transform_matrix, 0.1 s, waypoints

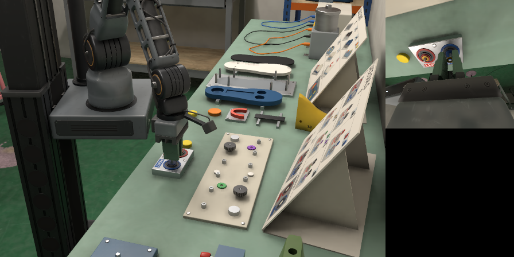R 272 -321 904, 0 0 -100, -27 -96 0, 14. Base. Camera 344 -1276 1469, -2 89 -46, 100 2 -1
matrix: 0.962 -0.272 0.004 0.272 -0.272 -0.962 -0.001 -0.321 0.005 0.000 -1.000 0.904; gripper: 0.014
base: 0.000 0.000 0.000

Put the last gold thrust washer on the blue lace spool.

matrix: 0.963 -0.268 0.006 0.271 -0.268 -0.963 0.001 -0.321 0.006 -0.002 -1.000 0.900; gripper: 0.008
